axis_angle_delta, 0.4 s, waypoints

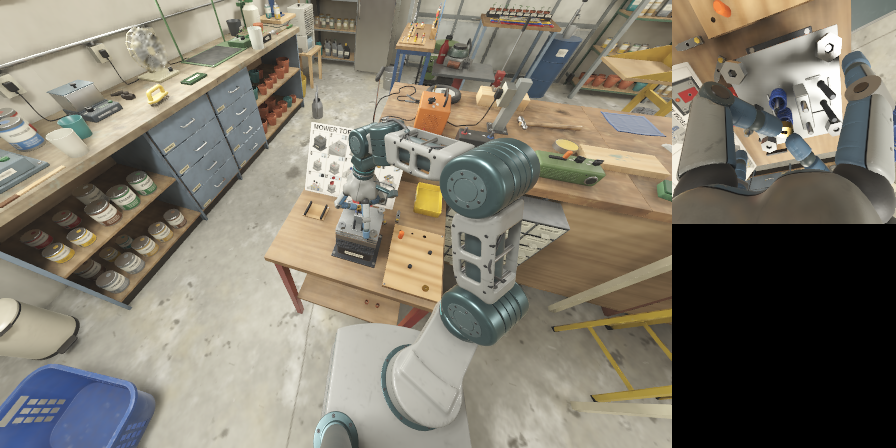R 506 178 177, 0 0 -100, -34 94 0, 13, tips 0 -16 126, 97 0 156, 0 16 127, -97 0 156. Base. Camera 13 175 748, 60 10 -80, 16 -99 0

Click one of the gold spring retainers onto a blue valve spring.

position: 0.0 0.0 -0.3; gripper: 0.0; thumb: 0.0 0.1 -0.1; index: 0.0 0.0 0.0; middle: 0.0 -0.3 -0.3; ring: -0.1 0.0 0.1
